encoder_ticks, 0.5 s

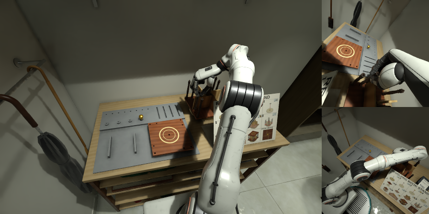R joints 33 43 54 1 113 -142, 661 -237 1046, 1 3 -100, 35 94 4, 3, tips 22 54 176, 34 76 178, 8 80 178, -15 61 80, -31 59 72. Torso joints 495. Base. Camera 24 139 1568, 72 -14 -67, -19 -98 0
2429,2539,2662,2057,3334,433,3,22,54,176,34,76,178,8,80,178,-15,61,80,-31,59,72,495,0,0,2048

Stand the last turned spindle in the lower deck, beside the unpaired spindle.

2432,2537,2685,2066,3313,429,0,22,63,173,33,73,177,8,75,175,-15,62,79,-30,59,73,495,0,0,2048
